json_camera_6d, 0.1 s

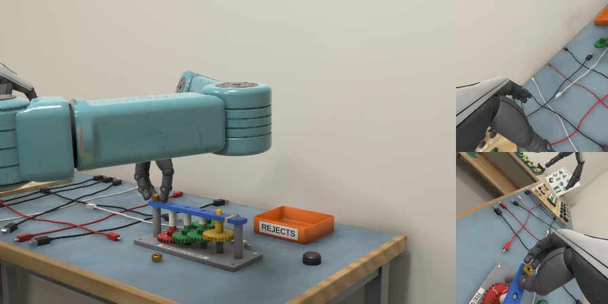R -136 80 1166, 2 98 17, -74 -10 66, 23, tips 15 28 124, 24 65 125, 6 65 125. L -447 -55 1298, 1 98 17, -62 14 -77, 96, tips 15 12 123, 21 -106 124, 4 -106 125. Base. Camera 375, -1 -98 -17
{"right": {"position": [-0.136, 0.080, 1.166], "rotation": [-0.668, 0.140, -0.731, -0.744, -0.102, 0.661], "gripper": 0.023, "thumb": [0.015, 0.028, 0.124], "index": [0.024, 0.065, 0.125], "middle": [0.006, 0.065, 0.125]}, "left": {"position": [-0.447, -0.055, 1.298], "rotation": [0.783, 0.103, -0.613, -0.622, 0.139, -0.771], "gripper": 0.096, "thumb": [0.015, 0.012, 0.123], "index": [0.021, -0.106, 0.124], "middle": [0.004, -0.106, 0.125]}, "base": [0.000, 0.000, 0.000]}

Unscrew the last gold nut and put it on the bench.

{"right": {"position": [-0.138, 0.079, 1.165], "rotation": [-0.900, 0.087, -0.427, -0.435, -0.156, 0.887], "gripper": 0.024, "thumb": [0.015, 0.027, 0.124], "index": [0.024, 0.066, 0.125], "middle": [0.006, 0.066, 0.125]}, "left": {"position": [-0.448, -0.055, 1.298], "rotation": [0.784, 0.103, -0.613, -0.621, 0.139, -0.771], "gripper": 0.096, "thumb": [0.015, 0.012, 0.123], "index": [0.021, -0.106, 0.124], "middle": [0.004, -0.106, 0.125]}, "base": [0.000, 0.000, 0.000]}
